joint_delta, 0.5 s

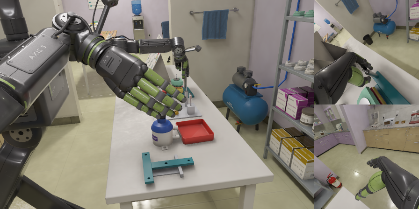R joints 92 80 -60 142 54 -106 141, 418 -344 328, 73 18 -66, 24 -97 0, 96, tips 15 -12 123, 21 106 124, 4 106 125, -13 107 122, -28 104 102. L joints 80 38 -78 43 43 -78 80, 653 491 90, 4 2 -100, -34 -94 -3, 16, tips 9 -27 124, 29 -54 126, 8 -61 125, -10 -39 69, -21 -40 62. Torso joints 436. Base. Camera 355 -784 497, 9 91 -41, 99 -13 -6

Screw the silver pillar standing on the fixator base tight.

Rt500500500i500500500r500500500 L500499500499500500500487t509489498i491502498m496511498r500500500l500500500 B500500500
